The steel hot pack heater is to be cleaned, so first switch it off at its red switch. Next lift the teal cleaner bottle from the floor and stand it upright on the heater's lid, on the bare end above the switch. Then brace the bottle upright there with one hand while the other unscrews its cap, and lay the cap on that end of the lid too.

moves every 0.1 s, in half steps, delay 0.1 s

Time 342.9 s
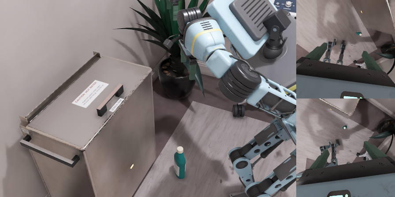C541 R518670597499600501481499598110e588635624 L529687511500600500481500598110e560650442

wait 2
R497504502498500501500
R492508506494500502500
R485514510491500504500
R480518513487500506500e492530527
R475524517484500506500e489540534
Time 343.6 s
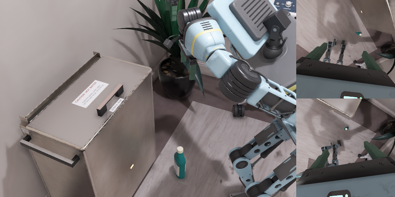C541 R516671598498600497481503598110e587637626 L529687511499600500481500598110e560650442

R472530519481502508500e488548537
R467536522478502510500e491556540
R463542525476502511500e490564543
R462546526473504511500e489570541
R460552527472506512500e492580542
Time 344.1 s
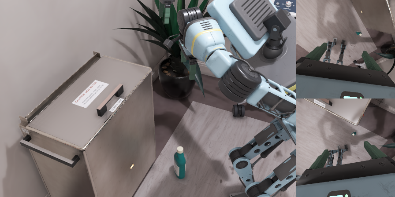C541 R507681604489597476481521596110e584650636 L529687511499600500481500598110e560650442

R459558532470508513500e495588539
R459562532470510513500e497592536
R462568533470512513500e500598532
R464572532472514512500e505600525
R466576532471516510500
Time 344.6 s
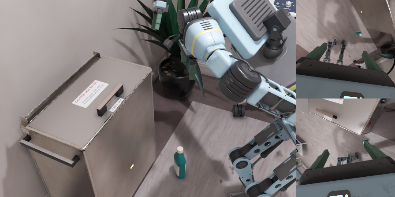C541 R496698613475584452486546588110e583674646 L529687511499600500481500598110e560650442

R470576530472516509500
R474578529473516511500
R477580527477518508500e513600501
R482580524477518506500e517586496
R486574522480518506500
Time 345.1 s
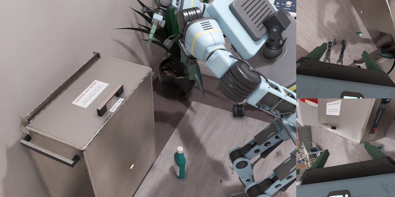C541 R489719621460568438494565576110e585701649 L529687511499600500481500598110e560650442

R489572519482516505500
R494566516485514503500
R496558512487514502500
R497548509489512502500
R498538508491508501500
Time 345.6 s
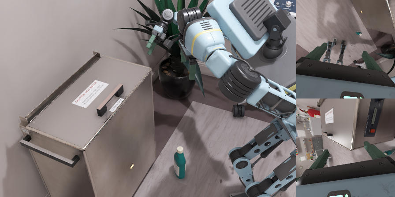C541 R487737625449557435501576565110e589719647 L529687511500600500481500598110e560650442

R501528504494506502500
R501516502497504499500
hold
R500500500500500500500
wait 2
R497516502497506499460
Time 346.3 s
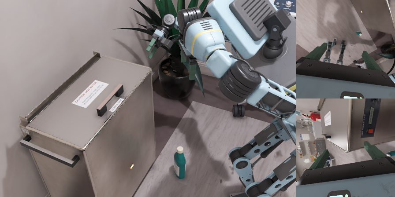C541 R487743626447554435503578562110e591725645 L529687511499600500481500598110e560650442

R493536507496514501460
R489564512493522500460
R485580517490530499460
R483592518489534498460
R482594519487536499460
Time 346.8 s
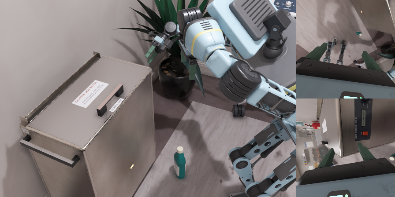C541 R485752628439551439510581558073e594732642 L529687511499600500481500598110e560650442

R482596519487536499460
R483598521487536499463
R483594521488536501500
R486586519490532499500
R490566514492524498500
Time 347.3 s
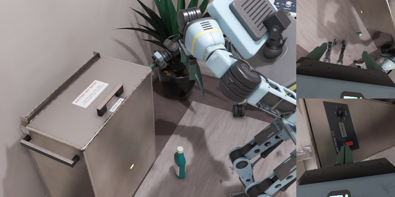C541 R480781635421545459529587539000e597747632 L529687511499600500481500598110e560650442

R492542510494516499500
R496520505
hold
R500500500
hold
R499500498500502500500
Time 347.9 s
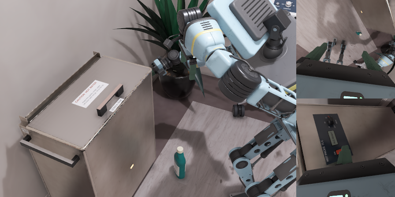C541 R478791637416544467534589532000e595752627 L529687511499600500481500598110e560650442

R491504487
R482508476
R473510467
R473512463
R478508467
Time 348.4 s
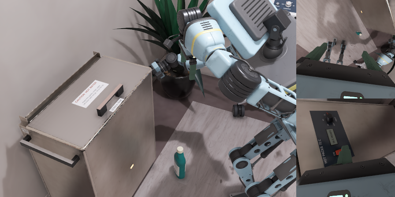C541 R474793631416544468534589531000e593754626 L529687511499600500481500598110e560650442

R486504476
R491500480
R492500481
R494498487
hold
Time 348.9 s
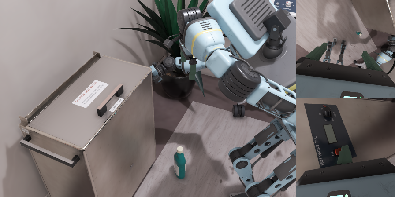C541 R471794626416544469535588532000e591755624 L529687511500600500481500598110e560650442

hold
R507494507
R520492523
R539492544
R553498554503498501500e541490521
